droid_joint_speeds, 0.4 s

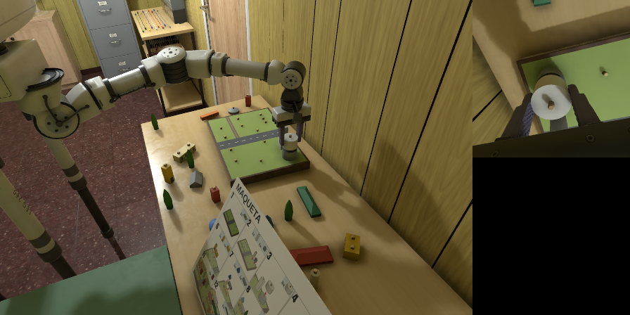R joints -28 98 101 57 77 85 56, 906 -1 104, 0 0 -100, -99 -11 0, 49. Torso joints 608. Base. Camera 646 -781 686, 8 78 -62, 98 -16 -8

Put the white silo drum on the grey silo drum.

[0.00, -0.03, 0.02, 0.01, 0.02, -0.03, 0.00, 0.65, 0.000, 0.000, 0.000, 0.000]
